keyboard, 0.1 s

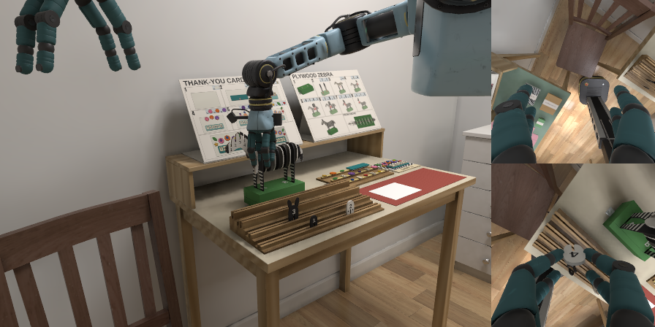R 35 231 881, 1 100 3, 27 -3 96, 26, tips 19 -20 131, 19 22 132, -19 27 131, -19 -28 131. L -205 -20 457, 0 100 0, 45 0 89, 112, tips 19 66 131, 19 -66 131, -19 -66 131, -19 66 131. Base. Camera 427, -1 26 96, 100 4 0

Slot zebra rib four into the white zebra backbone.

R> a4 r17 w20 q6 x15
